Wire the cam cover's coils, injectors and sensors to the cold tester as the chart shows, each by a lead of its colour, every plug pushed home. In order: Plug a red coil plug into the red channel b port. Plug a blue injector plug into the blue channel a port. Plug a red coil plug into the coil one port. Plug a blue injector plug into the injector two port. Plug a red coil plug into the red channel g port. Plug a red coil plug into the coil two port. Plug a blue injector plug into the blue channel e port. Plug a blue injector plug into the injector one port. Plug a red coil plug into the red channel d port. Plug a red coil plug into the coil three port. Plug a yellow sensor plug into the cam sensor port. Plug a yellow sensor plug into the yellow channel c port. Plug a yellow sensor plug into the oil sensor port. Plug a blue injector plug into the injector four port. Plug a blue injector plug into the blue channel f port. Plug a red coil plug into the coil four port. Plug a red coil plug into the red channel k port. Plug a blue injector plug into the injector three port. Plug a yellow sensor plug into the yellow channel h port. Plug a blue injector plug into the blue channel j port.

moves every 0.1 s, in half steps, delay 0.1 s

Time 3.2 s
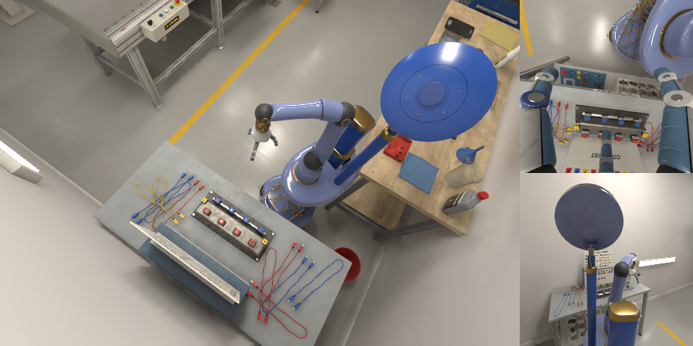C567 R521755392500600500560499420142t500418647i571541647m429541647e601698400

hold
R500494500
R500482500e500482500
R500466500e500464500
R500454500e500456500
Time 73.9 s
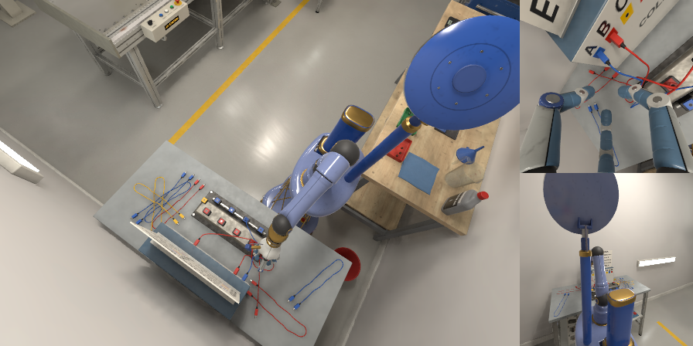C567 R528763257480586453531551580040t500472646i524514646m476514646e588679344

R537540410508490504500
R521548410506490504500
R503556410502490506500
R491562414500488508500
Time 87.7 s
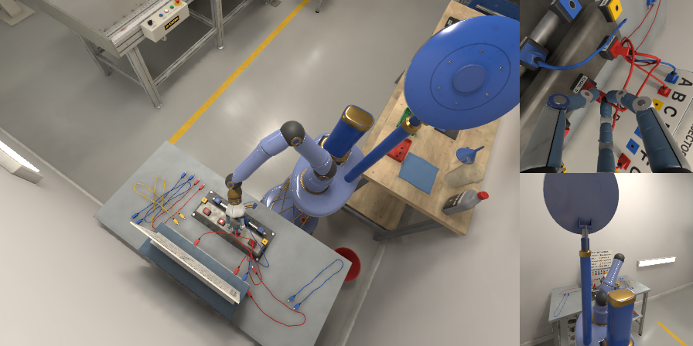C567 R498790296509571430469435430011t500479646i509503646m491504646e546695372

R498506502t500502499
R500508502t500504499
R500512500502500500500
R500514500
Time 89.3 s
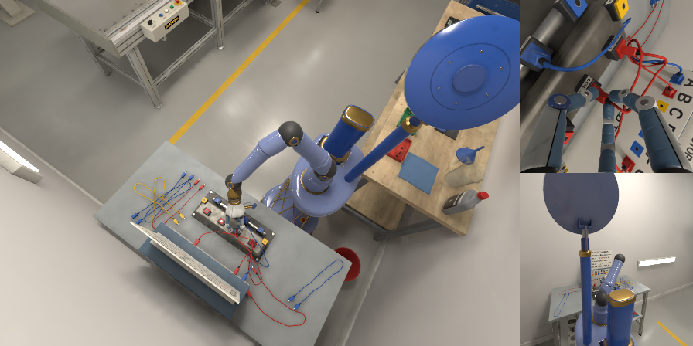C567 R498793296509571430470435430018t500479647i513508646m489510645e545696372

R500492502i506503500m492504500
Ri500500501m501500501
R500496500i498499501m505499501
R500486510m504499500
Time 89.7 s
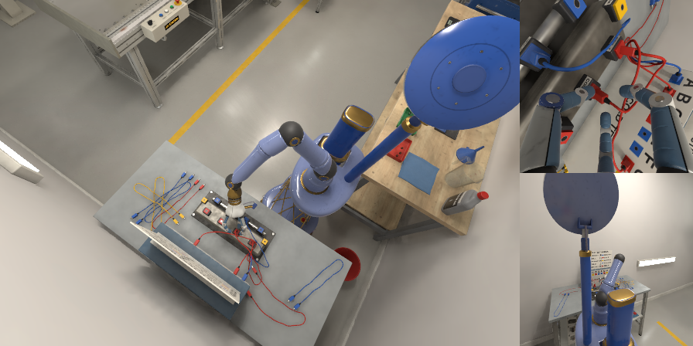C567 R498792296509571430469435430044t500472646i526515646m471515646e545696372

R498472522i499499500
R496454534
R494438538
R496422532
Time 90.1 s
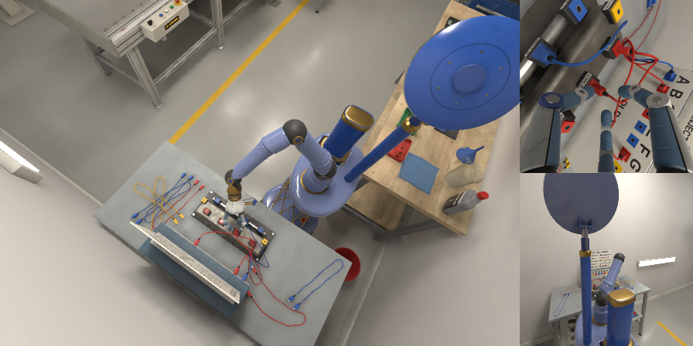C567 R497786300509571430469436430041t500472647i525514647m475514646e549692373

R496420522
R498448510
hold
hold
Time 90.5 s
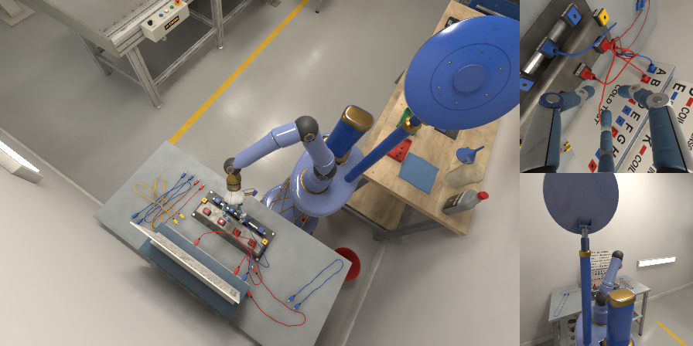C567 R497771306509572431469436430041t500472647i524514647m475514646e558687373

hold
B500499500
B500492500
B500481500
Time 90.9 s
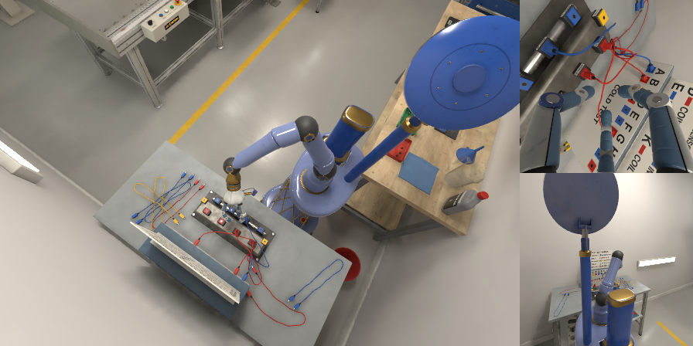C567 R497771305509571431469436430041t500472647i524514647m475514646e557687373

R496500504 B500473500
B499471500
B499476500
B500487500
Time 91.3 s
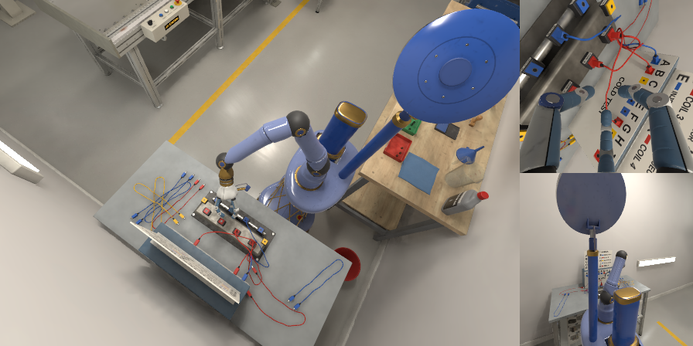C567 R488771311509571431469436430041t500472647i524514647m475514646e549687379

hold
hold
hold
hold
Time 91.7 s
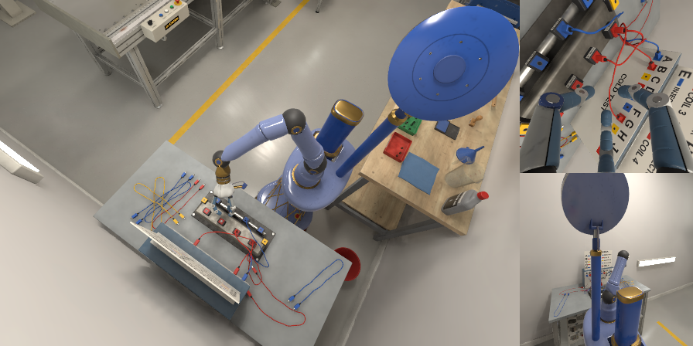C567 R486771313509571431470436430041t500472647i524514647m475514646e546687381

hold
hold
hold
R516506482506492500500
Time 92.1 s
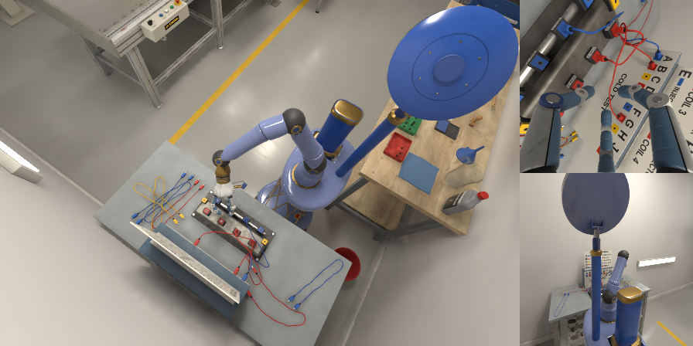C567 R485771313509571431469436430041t500472647i524514647m475514646e546687381

R532512462512484502500
R543514447520474506500
R551512439526464506500
R555510429530460508500
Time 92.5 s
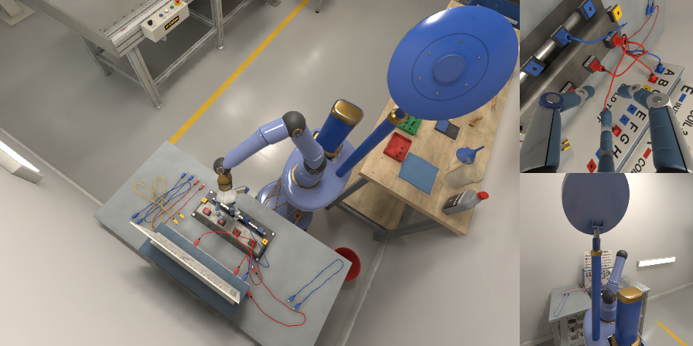C567 R491773306515577438479441422041t500472647i524514647m475514646e546687376

R557506423532458512500
R557498419530456516500
R557494417528456518500
R559496419526456518500
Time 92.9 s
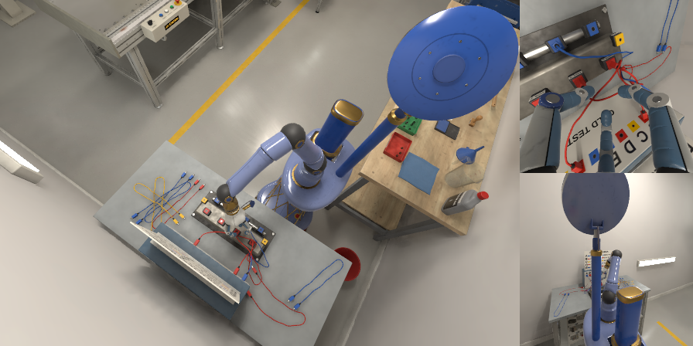C567 R504775291523590464511461409041t500472647i525514647m475514646e545688363

R563496423526456520500
R567496425524456522500
R569498427520456524500
R571500429518456524500
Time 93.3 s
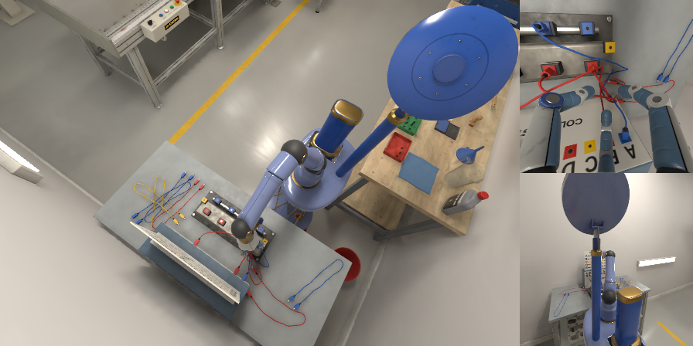C567 R517774275517598490546483413041t500472647i525514647m475514646e547691348

R573502433516454526500
R575502435514454526500
R577502437514454526500
R577504437512454528500
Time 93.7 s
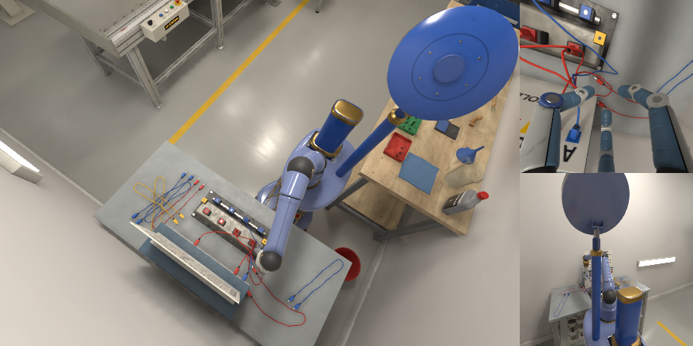C567 R532774260499600505574504433041t500472647i524514647m475514646e554694333

R577506439508454528500
R577510441506454526500
R577514443504452526500
R577520443502452528500
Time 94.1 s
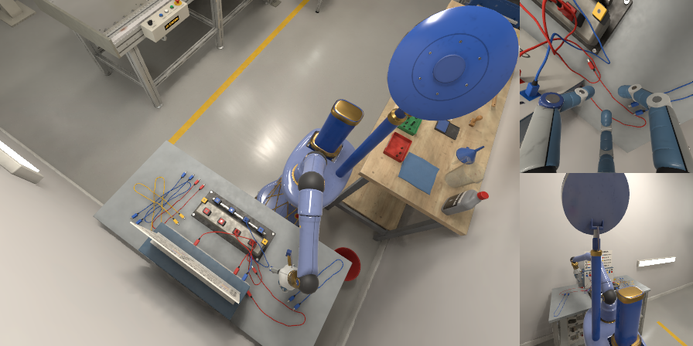C567 R548775247476597508590525464041t500472647i524514647m475514646e564699321

R575526447502452528500e544522463
R571538451500452526500
R567552457498450524500
R556568471498450524500
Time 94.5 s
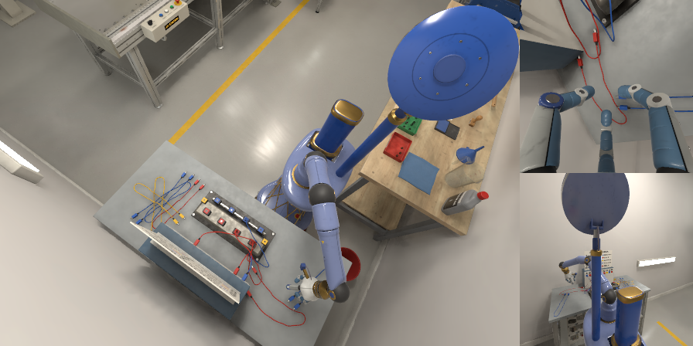C567 R563781234456590497590544498041t500472647i524514647m475514646e574704312

R542580481496450522500
R528586486496452520500
R518584490496454520500
R508572492496462516500
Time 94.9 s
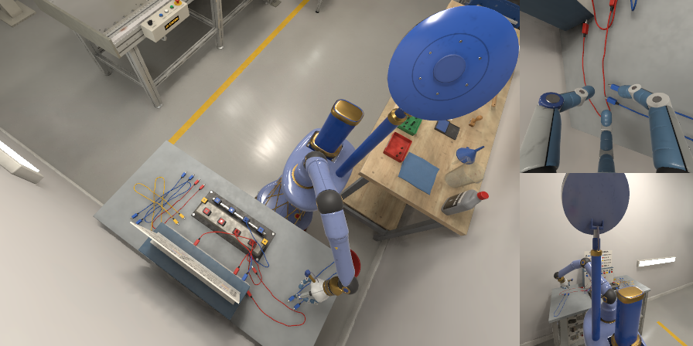C567 R573797228446581477576559528041t500472647i524514647m475514646e581707308

R500558496496472510500
R494550498496484506500
R490546498498492502500
R494528498
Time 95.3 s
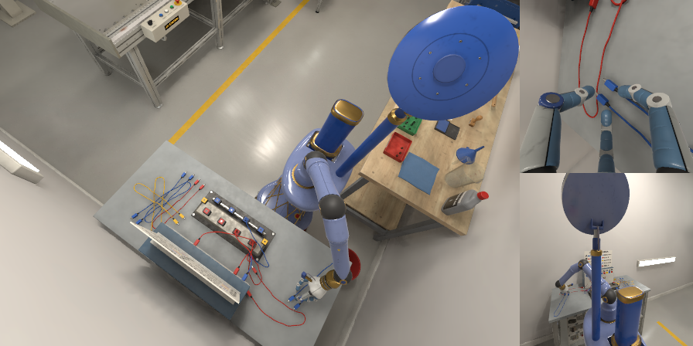C567 R574811226445575463562567542041t500472647i524514647m475514646e584711305

hold
R500500500
hold
R496502498t500503500i497499500m502499500
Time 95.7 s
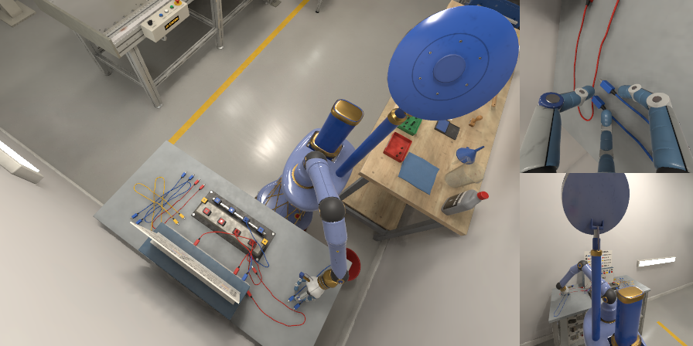C567 R573814225445575462561567542041t500472647i524514647m475514646e584713304

R480508488500498500500t500505500i495497500m503498500
R466516478500496500500m503498500
R468524482500496500500t500505500i495497500m503498500
R482528490t500505500i495497500m503498500e488522488
